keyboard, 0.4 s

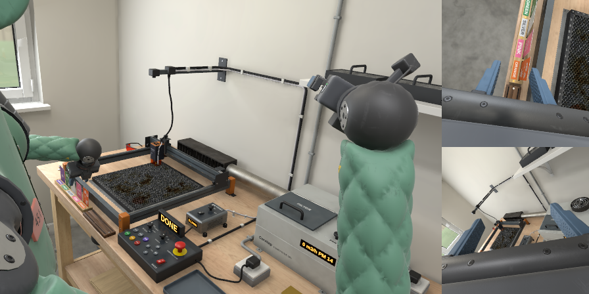R 233 114 617, 13 10 99, 90 40 -16, 110. L -519 643 1223, -39 82 42, 73 0 68, 49. Base. Camera 790, 3 35 94, 100 -8 0

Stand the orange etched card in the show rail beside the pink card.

R> a1 s1 L> a48 r31 s33 k3 l3 z51
